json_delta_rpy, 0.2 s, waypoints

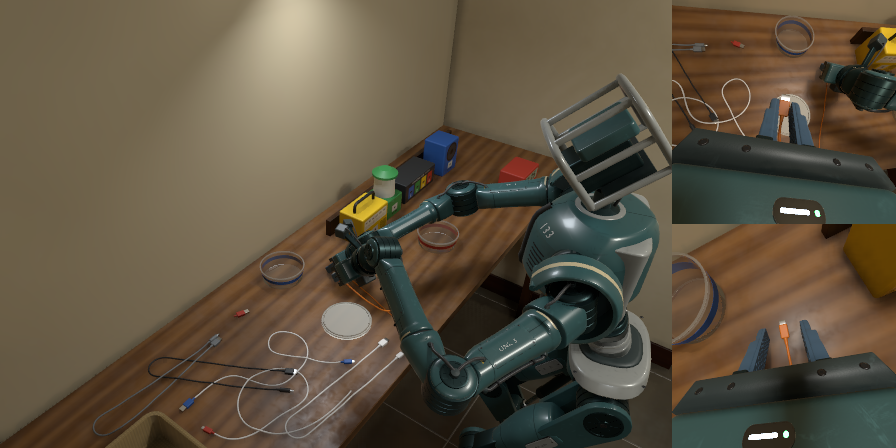R 655 -43 16, 58 -31 -75, -46 -89 0, 44. L 544 201 208, 58 -33 -75, -49 -87 1, 15. Base. Camera 160 1156 1087, 31 -75 -58, -92 -38 0

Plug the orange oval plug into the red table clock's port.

{"right": {"position": {"x": -0.4, "y": 0.9, "z": 1.0}, "grip": 0.04}, "left": {"position": {"x": 0.0, "y": -0.1, "z": -0.2}, "grip": 0.01}, "base": {"forward": 0.0, "left": -0.2, "turn_left": 0.0}}
